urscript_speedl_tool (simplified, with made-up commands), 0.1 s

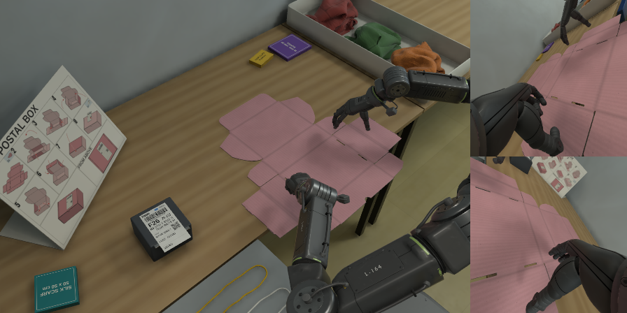R 371 1017 1048, 3 100 -1, -99 3 16, 81, tips 13 -11 103, 18 89 104, 3 90 105, -11 90 102, -24 88 86. L 186 1014 772, -3 99 15, 17 15 -97, 28, tips 13 -11 91, 13 -67 91, 5 -37 63, -8 -34 56, -18 -32 50. Base. Camera 1076, 1 74 67, 100 -1 0

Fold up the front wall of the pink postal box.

right: speedl(in_tool([0.119, 0.116, -0.014, -0.05, -0.01, -0.75]), a=5)
right: rq_move(0)
right: set_thumb([0.000, 0.000, 0.000])
right: set_index([0.000, 0.000, 0.000])
right: set_middle([0.000, 0.000, 0.000])
right: set_ring([0.000, 0.000, 0.000])
right: set_little([0.000, 0.000, 0.000])
left: speedl(in_tool([0.205, 0.050, 0.017, 0.27, 0.15, 0.55]), a=5)
left: rq_move(164)
left: set_thumb([0.000, -0.012, -0.020])
left: set_index([-0.004, -0.011, 0.003])
left: set_middle([0.000, 0.000, 0.000])
left: set_ring([0.000, 0.000, 0.000])
left: set_little([0.000, 0.000, 0.000])
set_base([0.000, 0.000, 0.00])
